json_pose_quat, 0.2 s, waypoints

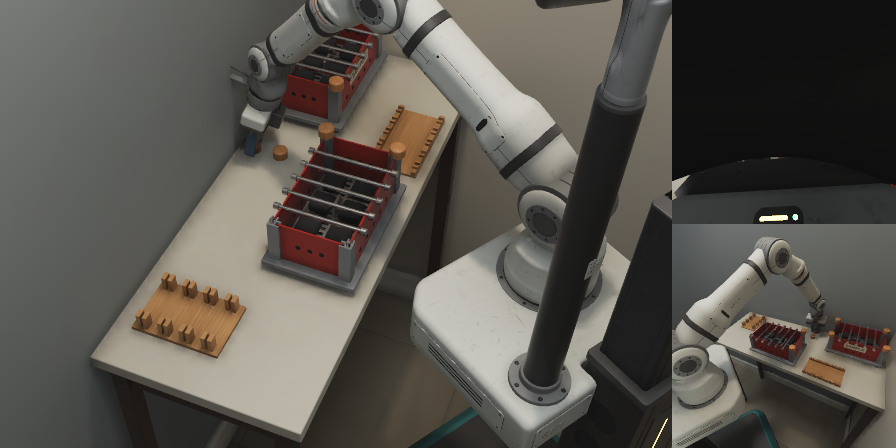R 701 162 15, 17 14 -98, 62 -78 0, 29. Base. Camera -520 819 1271, 56 -39 -73, -57 -82 0
{"arm": {"position": [0.701, 0.162, 0.015], "rotation": [0.036, -0.938, -0.328, -0.104], "gripper": 0.029}, "base": [0.000, 0.000, 0.000]}

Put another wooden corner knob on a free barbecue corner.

{"arm": {"position": [0.701, 0.161, 0.017], "rotation": [0.037, -0.937, -0.332, -0.104], "gripper": 0.026}}
